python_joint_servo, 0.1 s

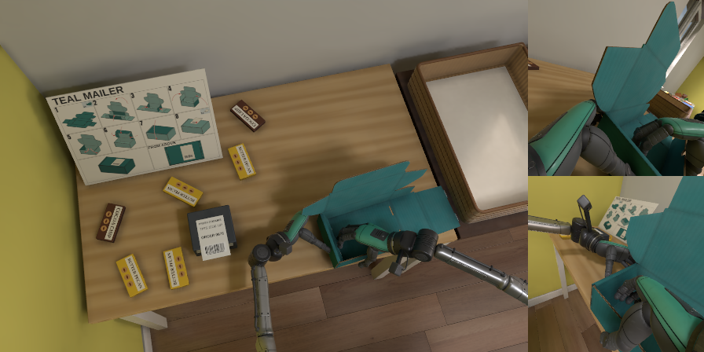R joints 71 8 -76 72 72 -42 19, 521 191 841, -22 37 -90, 72 69 10, 62, tips 15 5 124, 18 80 124, 4 85 125, -13 86 122, -27 88 109. L joints 39 43 -26 63 126 -58 -19, 594 246 858, -8 -91 -41, -98 14 -12, 96, tips 14 15 122, 21 -102 125, 4 -100 126, -13 -95 122, -28 -96 106. Torso joints 226. Base. Camera 252 442 2121, 37 -2 -93, -5 -100 0
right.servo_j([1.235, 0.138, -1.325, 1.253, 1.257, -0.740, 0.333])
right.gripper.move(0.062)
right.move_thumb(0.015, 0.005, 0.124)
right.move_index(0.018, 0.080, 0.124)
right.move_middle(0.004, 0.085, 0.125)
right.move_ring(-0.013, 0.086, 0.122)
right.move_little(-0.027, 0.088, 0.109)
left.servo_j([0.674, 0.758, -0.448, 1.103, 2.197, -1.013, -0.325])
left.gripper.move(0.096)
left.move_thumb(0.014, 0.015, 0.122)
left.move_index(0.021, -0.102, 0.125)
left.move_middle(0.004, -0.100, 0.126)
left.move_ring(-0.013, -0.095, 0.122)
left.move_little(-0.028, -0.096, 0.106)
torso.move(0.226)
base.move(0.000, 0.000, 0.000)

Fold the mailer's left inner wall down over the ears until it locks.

right.servo_j([1.240, 0.100, -1.332, 1.216, 1.281, -0.762, 0.308])
right.gripper.move(0.071)
right.move_thumb(0.014, 0.005, 0.124)
right.move_index(0.021, 0.097, 0.124)
right.move_middle(0.004, 0.086, 0.125)
left.servo_j([0.661, 0.750, -0.445, 1.116, 2.199, -0.984, -0.321])
left.gripper.move(0.088)
left.move_thumb(0.015, 0.007, 0.125)
left.move_index(0.021, -0.102, 0.126)
left.move_little(-0.028, -0.096, 0.107)
base.move(0.000, 0.000, 0.001)
